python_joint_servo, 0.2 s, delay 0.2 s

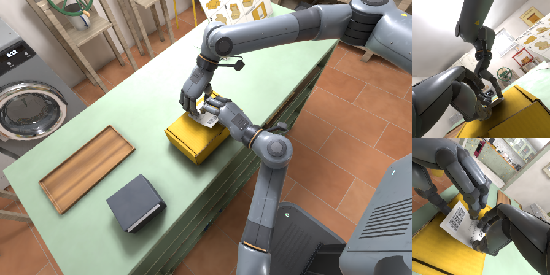R joints 75 45 -69 82 108 -58 -39, 622 -22 94, 0 0 -100, 10 100 0, 30, tips 17 24 124, 26 71 125, 6 69 125, -15 70 121. L joints 19 21 -57 110 -54 -67 76, 548 -18 126, 76 -1 -65, -65 2 -76, 47, tips 17 -14 123, 26 -78 125, 6 -78 124, -15 -78 121. Torso joints 647. Base. Camera 289 252 646, 38 -31 -87, -74 -67 -8
right.servo_j([1.313, 0.783, -1.204, 1.440, 1.888, -1.016, -0.689])
right.gripper.move(0.030)
right.move_thumb(0.017, 0.024, 0.124)
right.move_index(0.026, 0.071, 0.125)
right.move_middle(0.006, 0.069, 0.125)
right.move_ring(-0.015, 0.070, 0.121)
left.servo_j([0.335, 0.364, -1.000, 1.928, -0.944, -1.177, 1.331])
left.gripper.move(0.047)
left.move_thumb(0.017, -0.014, 0.123)
left.move_index(0.026, -0.078, 0.125)
left.move_middle(0.006, -0.078, 0.124)
left.move_ring(-0.015, -0.078, 0.121)
torso.move(0.647)
base.move(0.000, 0.000, 0.000)

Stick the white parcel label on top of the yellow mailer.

right.servo_j([1.306, 0.768, -1.212, 1.417, 1.889, -1.021, -0.701])
right.gripper.move(0.032)
right.move_thumb(0.016, 0.025, 0.123)
right.move_index(0.026, 0.071, 0.124)
right.move_middle(0.006, 0.075, 0.127)
left.servo_j([0.300, 0.376, -1.020, 1.933, -0.982, -1.175, 1.359])
left.move_thumb(0.016, -0.015, 0.123)
left.move_index(0.027, -0.078, 0.125)
left.move_ring(-0.016, -0.078, 0.121)
